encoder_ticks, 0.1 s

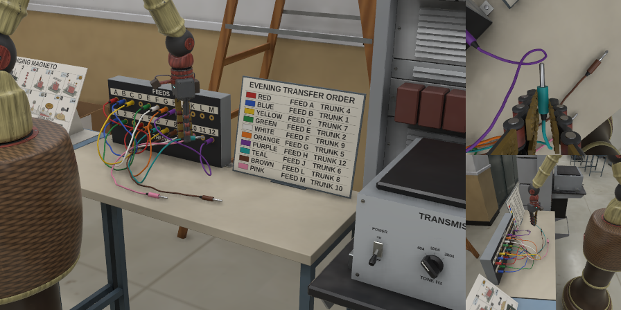R joints 3 29 30 91 -3 29 31, 607 -33 169, 2 -2 -100, -52 -85 1, 12. Torso joints 425. Base. Camera -638 -1324 803, 70 62 -36, 66 -75 -1
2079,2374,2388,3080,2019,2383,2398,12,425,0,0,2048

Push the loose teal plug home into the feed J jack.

2035,2372,2372,3065,2028,2409,2281,0,425,0,0,2048
